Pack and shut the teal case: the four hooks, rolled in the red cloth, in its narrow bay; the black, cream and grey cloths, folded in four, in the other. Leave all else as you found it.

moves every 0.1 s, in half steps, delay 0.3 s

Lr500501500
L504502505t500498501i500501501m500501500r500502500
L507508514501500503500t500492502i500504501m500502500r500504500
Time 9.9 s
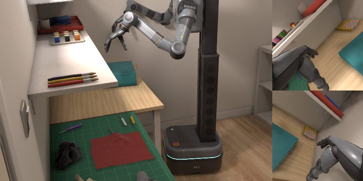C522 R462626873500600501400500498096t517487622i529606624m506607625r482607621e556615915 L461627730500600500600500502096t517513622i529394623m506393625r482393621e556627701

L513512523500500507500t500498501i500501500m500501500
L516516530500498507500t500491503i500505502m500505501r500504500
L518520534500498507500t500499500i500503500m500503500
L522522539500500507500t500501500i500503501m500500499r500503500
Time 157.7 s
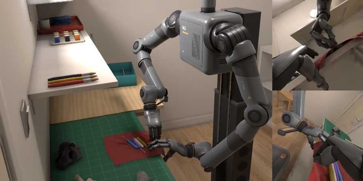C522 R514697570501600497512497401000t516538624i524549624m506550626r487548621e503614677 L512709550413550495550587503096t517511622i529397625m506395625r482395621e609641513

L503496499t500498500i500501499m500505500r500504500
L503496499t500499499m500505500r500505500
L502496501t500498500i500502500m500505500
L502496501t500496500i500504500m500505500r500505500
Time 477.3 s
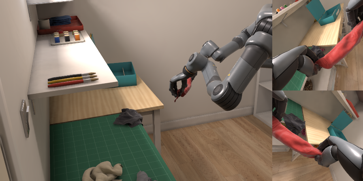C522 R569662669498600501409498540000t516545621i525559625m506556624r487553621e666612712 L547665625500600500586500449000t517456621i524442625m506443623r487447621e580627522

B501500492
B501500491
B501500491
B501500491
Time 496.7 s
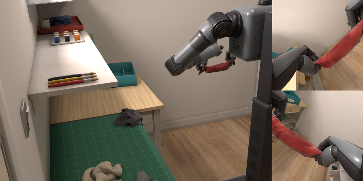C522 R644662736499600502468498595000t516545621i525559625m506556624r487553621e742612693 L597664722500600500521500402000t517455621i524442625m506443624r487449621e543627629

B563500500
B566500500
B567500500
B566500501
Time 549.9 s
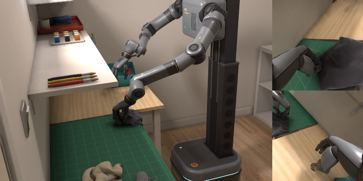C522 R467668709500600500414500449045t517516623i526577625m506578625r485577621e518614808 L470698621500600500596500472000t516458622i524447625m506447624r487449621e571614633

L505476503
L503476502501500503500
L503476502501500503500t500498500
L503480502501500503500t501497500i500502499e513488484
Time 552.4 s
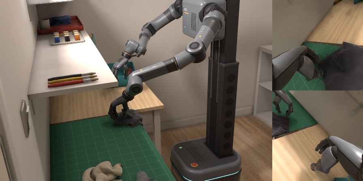C522 R467668709500600500414500449045t517516623i526577625m506578625r485577621e518614808 L467692621499600501596501471027t516475624i525431625m506431625r485431621e571611631

L498510499
L499512502
L500512500
L500512500t501501500
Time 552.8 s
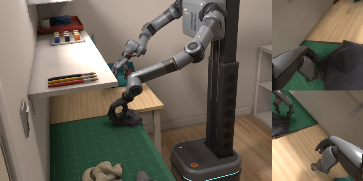C522 R467668709500600500414500449045t517516623i526577625m506578625r485577621e518614808 L467694621499600500596501471039t516480624i526425624m506426625r485425621e569612633

L500512500
L500512500
L500512500
L499510502
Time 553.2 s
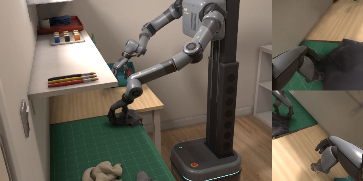C522 R467668709500600500414500449045t517516623i526577625m506578625r485577621e518614808 L467697621499600500596501471042t516482624i526424624m506424625r485424621e567613635

L500510500
L500508500
L500506500
L501506498
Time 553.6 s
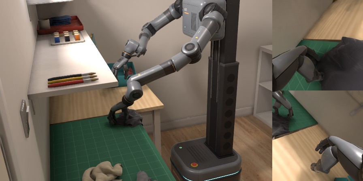C522 R467668709500600500414500449045t517516623i526577625m506578625r485577621e518614808 L467700621499600500596501471043t517483624i526424624m506424625r485424621e566614637

hold
Lt499500500
Lm500499500
hold
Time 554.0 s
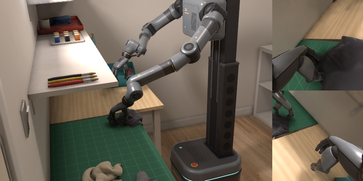C522 R467668709500600500414500449045t517516623i526577625m506578625r485577621e518614808 L466701621499600500596501471043t517483624i526424624m506424624r485424621e565614638

Lt500498500i500501500m500501500r500501500
L503506499t500495500i500502500r501506500
Lt500489499i500505500m500503500
Lt501484497i499507499m500504499
Lt501486497m500504499r500502500
Lt501491498i500506499m500505499r500503500
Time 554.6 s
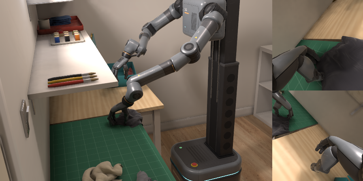C522 R467668709500600500414500449045t517516623i526577625m506578625r485577621e518614808 L467701621499600500596501471042t517482624i526425624m506424624r485427621e565614638

L503502499t500499500i500504500m500503500r500503500
Li500504500r500503500
Lt500500501i500504500m500502501r500503500
Lt500498500i500505499m500503500
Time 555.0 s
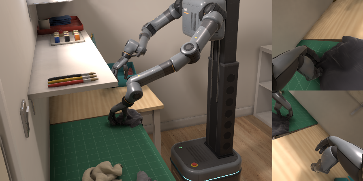C522 R467668709500600500414500449045t517516623i526577625m506578625r485577621e518614808 L466701621499600500596501471022t518468621i526430624m506429623r485431621e565614638

L503502499t500493499i499507499m500504500r500502500
Lt500491498i499507499m500505499r500503500
L503502499t501489497i499507499m500506499
Lt501489497i499508498m500506499r500503500
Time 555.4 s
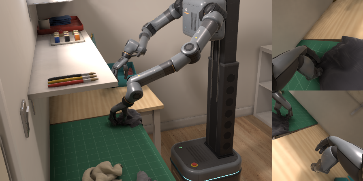C522 R467668709500600500414500449045t517516623i526577625m506578625r485577621e518614808 L467701621499600500596501471019t518467622i525434624m506431624r486434621e565614638

Li499507498m500506499r500503500
Lt500492497i499507498m500505499r500504500
Lm500504499
Lt501492497i499509498m500503500r500503500
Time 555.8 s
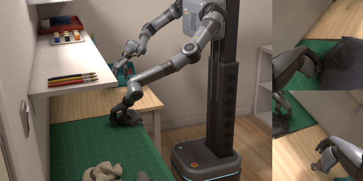C522 R467668709500600500414500449045t517516623i526577625m506578625r485577621e518614808 L467701621499600500596501471000t519456619i525441623m506438623r486438621e566614637

Lt501490496i499510497m500503500
Lt502489496i499511497m500504500r500503500
Lt502488495i499511496m500504499
Lt502487495i499512496m500504499r500503500
Li499513495m500504498
Lr500502500
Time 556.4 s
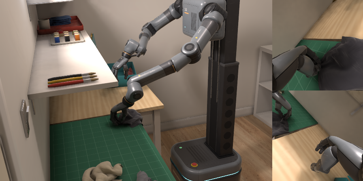C522 R467668709500600500414500449045t517516623i526577625m506578625r485577621e518614808 L467701621499600500596501471000t518455619i525441624m506443623r487443621e566614637

L502502501t502486494m500505498
hold
L500502500i499514495
Lr500501500
hold
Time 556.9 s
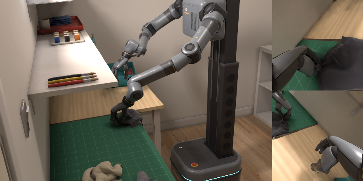C522 R467668709500600500414500449045t517516623i526577625m506578625r485577621e518614808 L467701621499600500596501471000t518454620i525441624m506444623r487446621e566614637

L500500500i499514495
L502498501t502486494
L502492501m500505498
L502484501t502485493r500501500
L502480501501500503500i499514494
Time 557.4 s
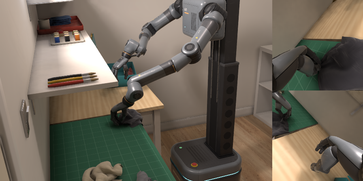C522 R467668709500600500414500449045t517516623i526577625m506578625r485577621e518614808 L467701621499600500596501471000t518454620i524442624m506444623r487447621e566614637

L503476502502500504500
L505474503502500504500
L505474503501500503500
L503474502501500503500
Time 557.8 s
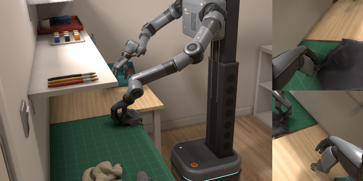C522 R467668709500600500414500449045t517516623i526577625m506578625r485577621e518614808 L467697621498600500596502471000t517454620i524442624m506444623r487448621e569614634

L503478502502500504500
L503484502i499513495
L501492503
hold
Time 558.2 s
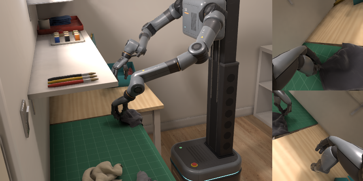C522 R467668709500600500414500449045t517516623i526577625m506578625r485577621e518614808 L468692622496600501596504471000t516453620i524443624m506444623r487448621e573612630

Lm500505498
L500498500
hold
hold
hold
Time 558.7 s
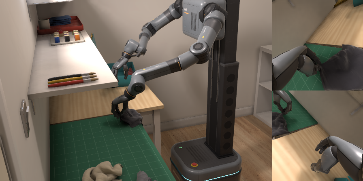C522 R467668709500600500414500449045t517516623i526577625m506578625r485577621e518614808 L468690622495600502596505471000t515454620i524444624m506445623r487448621e575612628

Lm500506498
hold
Lt504485493
Li499513495r500501500
L502498501
R502500504498500499500 L502490501501500503500e507490490
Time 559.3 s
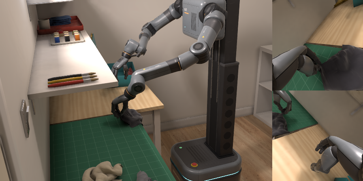C522 R467668709500600500414500449045t517516623i526577625m506578625r485577621e518614808 L468690622495600502596505471000t516454620i524444624m506445624r487448621e575612628

R504500508496500499500t500499500i500501500r500501500 L504480501501498506500t504484493
R505498511496502499500 L505470503501498506500
R507498512494502498500m500501500 L507466504501498506500
R507500514491502499500 L507460507503498507500
R507500514491502499500t500499500i500501500r500501500 L507456507503498509500m500506497r500501500
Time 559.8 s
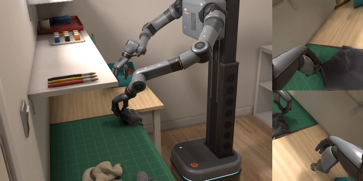C522 R467668710500600498414499449045t517516623i526578625m506578625r485578621e519614809 L469687622492600502596508472000t516454620i524444624m506445624r487449621e577610626

R508500517491502499500 L509454508503498509500i499514494
R509500518491500499500 L509452508503498509500
R509500518491502499500 L509450508503498509500
R509500518489502498500i500501500m500501500 L509450511504498512500
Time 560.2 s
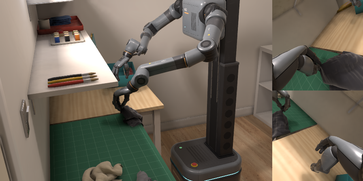C522 R468668713501600492413497451047t517515623i526578625m506579625r485579621e521615814 L470678624486599503595514473000t516454620i524444624m506445624r487449621e583608622

R509500518489502498500 L511450512504496512500
R509500518489502498500t500499500r500501500 L510450514504496512500
R509500518489502498500 L508450513504498512500
R508500517489502498500 L510454514503498509500
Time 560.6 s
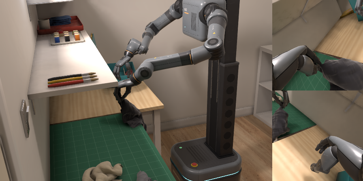C522 R470668717502599485413495452048t517515623i526579625m506579625r485579621e525616820 L472667626478597505594523475000t515454620i524444624m506445624r487450621e591605618

R508500517489502498500 L510460514503498509500
R508502517489502498500t500499500i500501500m500501500r500501500 L510462514502498511500
R506500516489500498500 L509462518502496511500
R506500516488500497500 L509464523502494511500
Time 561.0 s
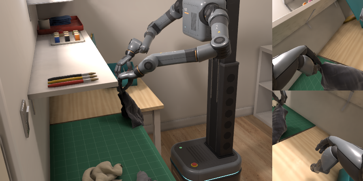C522 R472668720504597477412492454049t517514623i526579625m506580625r484580621e529616826 L474656629470595507592531478000t515454621i524444624m506445624r487450621e598603616

R508502517488500497500 L510464528502494511500
R508502517488500497500 L511464534502494511500
R508502517488500497500 L512464539502492511500
R507502519488500497500t500499500i500501500r500501500 L512464544502492511500
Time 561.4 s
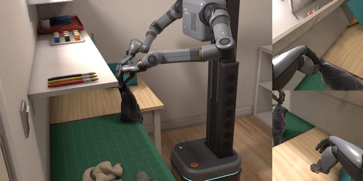C522 R474668724506595468411490455050t517513623i527580625m506580625r484580621e533616831 L476648634462592507590539482000t515454621i524445624m506445624r487450621e604605616

R505500518486500496500 L512462547501494513500
R507502519486500496500m500501500 L511464548501494513500
R508502517488498497500 L512466551501492513500
R505500518487498498500 L512466554501492513500
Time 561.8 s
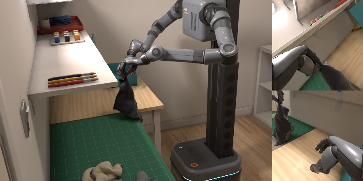C522 R476668727508591459411488455051t517513623i527581625m506580625r484581621e537615835 L478639643453588506587547487000t515454621i524445624m506445623r487450621e609613620

R505500518485500497500 L512466551502492511500
R508502517486500496500 L512468551501494510500
R506502516488500497500 L512470551501494510500
R504500515489500498500t500499500i500501500m500501500r500501500 L510472550502494511500
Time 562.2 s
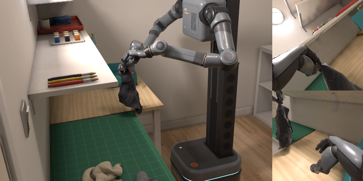C522 R477668731511586450412486456052t516513623i527581625m506581625r484581621e541613840 L480632654445583504583555492000t515454621i524445624m506445623r487450621e612624629

R504502515491500496500 L509476547502494511500
R504500512489500498500 L509478544501496510500t504483492
R503502509489500498500 L508480542500496507500e496520528
R503502509492500497500t500499500i500501500r500501500 L507484536501496506500
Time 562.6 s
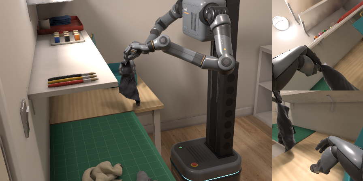C522 R478668734513581443411484457053t516512623i527581625m506582625r484582621e544611843 L482625665438579502579562497000t515454621i524445624m506445623r487450621e612633638

R503500507494500498500 L507486529501498506500
R502500504496500499500 L504490522501498506500
L502496511
R502500501
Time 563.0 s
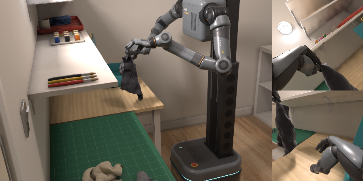C522 R479668736515577437411483458054t516512624i527582625m506582625r484582621e545610845 L484621674434575500575566499000t515454621i524445624m506445623r487450621e611638646

hold
hold
hold
hold
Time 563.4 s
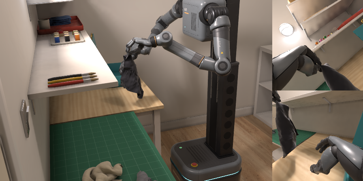C522 R479668737515576436411482458055t516511624i527582625m506582625r484583621e546609845 L484620676433574500574567500000t515454621i524445624m506445623r487450621e611640649

hold
hold
hold
hold
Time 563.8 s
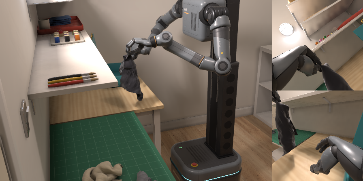C522 R479668737515576436411482458055t516511624i527582625m506582625r484583621e546609845 L484620676433574500574567500000t515454621i524445624m506445623r487450621e611640649

hold
hold
hold
hold
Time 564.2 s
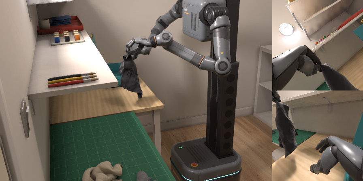C522 R479668737515576436411482458055t516511624i527582625m506582625r484583621e546609845 L484620676433574500574567500000t515454621i524445624m506445623r487450621e611640649

hold
hold
hold
hold
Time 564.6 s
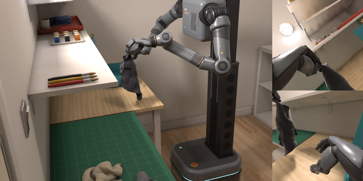C522 R479668737515576436411482458055t516511624i527582625m506582625r484583621e546609845 L484620676433574500574567500000t515454621i524445624m506445623r487450621e611640649

hold
hold
hold
hold
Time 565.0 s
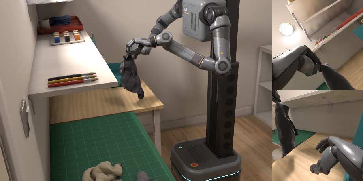C522 R479668737515576436411482458055t516511624i527582625m506582625r484583621e546609845 L484620676433574500574567500000t515454621i524445624m506445623r487450621e611640649

hold
hold
hold
hold
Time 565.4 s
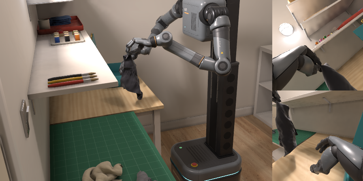C522 R479668737515576436411482458055t516511624i527582625m506582625r484583621e546609845 L484620676433574500574567500000t515454621i524445624m506445623r487450621e611640649

hold
hold
hold
hold
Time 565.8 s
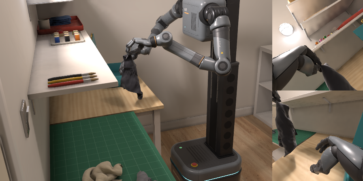C522 R479668737515576436411482458055t516511624i527582625m506582625r484583621e546609845 L484620676433574500574567500000t515454621i524445624m506445623r487450621e611640649

hold
hold
hold
hold
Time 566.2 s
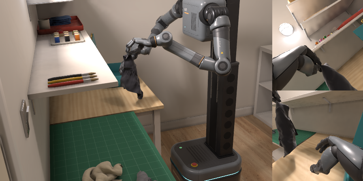C522 R479668737515576436411482458055t516511624i527582625m506582625r484583621e546609845 L484620676433574500574567500000t515454621i524445624m506445623r487450621e611640649

hold
hold
hold
hold
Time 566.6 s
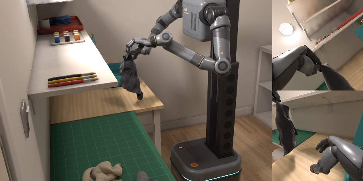C522 R479668737515576436411482458055t516511624i527582625m506582625r484583621e546609845 L484620676433574500574567500000t515454621i524445624m506445623r487450621e611640649

hold
hold
hold
hold
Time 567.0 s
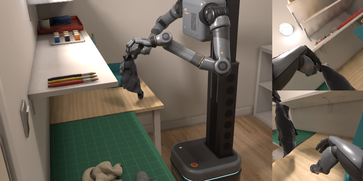C522 R479668737515576436411482458055t516511624i527582625m506582625r484583621e546609845 L484620676433574500574567500000t515454621i524445624m506445623r487450621e611640649

hold
hold
hold
hold
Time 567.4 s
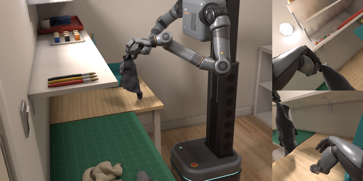C522 R479668737515576436411482458055t516511624i527582625m506582625r484583621e546609845 L484620676433574500574567500000t515454621i524445624m506445623r487450621e611640649

hold
hold
hold
hold
hold
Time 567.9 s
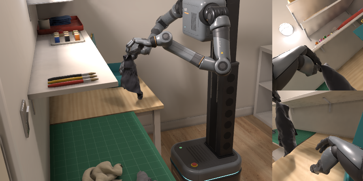C522 R479668737515576436411482458055t516511624i527582625m506582625r484583621e546609845 L484620676433574500574567500000t515454621i524445624m506445623r487450621e611640649

R492496487498496496500t501501500m500499500r500499500
R483492474497494493500t501506500i500497500m500498500r500497500
R474490463496492492500t500503500i500498500r500498500
R471490454494490491500t500504500i500497500r500497500
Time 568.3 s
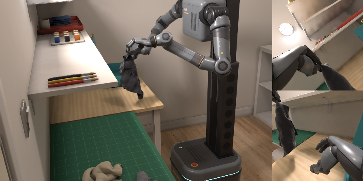C522 R479668737515576436411482458055t516511624i527582625m506582625r484583621e546609845 L484620676433574500574567500000t515454621i524445624m506445623r487450621e611640649

R468486447495490489500t500511499i500494499m500496499
R467486444495488489500t500499500i500499500m500499500r500496500
R465484441494488491500t500505500i500496500m500497500e407424423
R462482441494490491500t500498500i500498500
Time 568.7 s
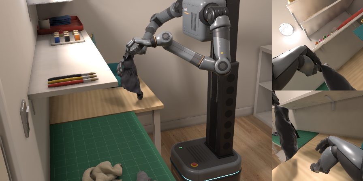C522 R475666729524572435413486453049t517515624i527580625m506580625r484580621e533603840 L484620676433574500574567500000t515454621i524445624m506445623r487450621e611640649

R470486444497490491500t500502500i500498500m500499500r500498500 L500500500
R475488447497492493500t500507499i500496499m500498499r500498500
R481490449497494493500t500499500i500499500m500499500
R484492448497494493500t500503500i500497500m500498500r500498500
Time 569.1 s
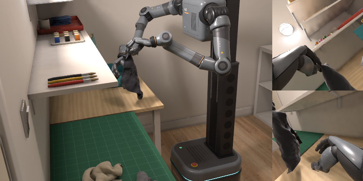C522 R469663715536566434417491445040t517520623i526576625m506577625r485577621e513588824 L484620676433574500574567500000t515454621i524445624m506445623r487450621e611640649

R483494446499496494500t500497501i500500501
R485494444499496494500t500501500m500499500r500498500
R486494445498496496500t500506499i500497500m500498500
R488494446498496496500t500501500i500498500m500498500r500498500
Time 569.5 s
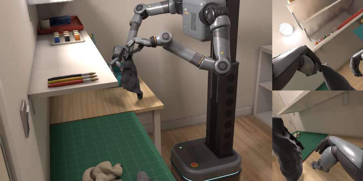C522 R465661704544562435420495440037t517522623i526573624m506576624r485575621e505581808 L484620676433574500574567500000t515454621i524445624m506445623r487450621e611640649

R488494449499496494500t500502500i500497500m500499500
R489494452t500498501i500499500m500498500
R491496456499498497500m500498500r500499500
R492496461498498496500t500499500m500498500r500498500
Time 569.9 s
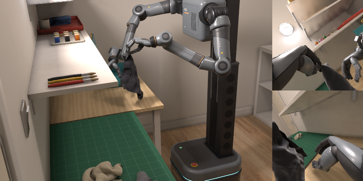C522 R462660692549560437422498438031t517525623i526571625m506574624r485573621e503581794 L484620676433574500574567500000t515454621i524445624m506445623r487450621e611640649

R494496469m500498500
R496500478500500500500
R499498487
hold
